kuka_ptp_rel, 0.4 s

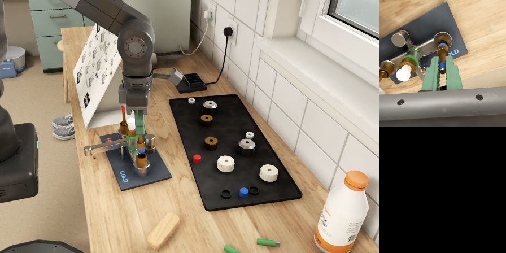R joints 16 26 97 0 56 0, 443 -181 156, 0 0 -100, -29 -96 0, 8. Torso joints 542. Base. Camera 299 -918 670, 29 78 -56, 95 -32 4

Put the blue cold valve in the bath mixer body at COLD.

PTP_REL {A1 0.04, A2 0.98, A3 0.67, A4 0.00, A5 -1.65, A6 -0.03}
GRIP(0.1)
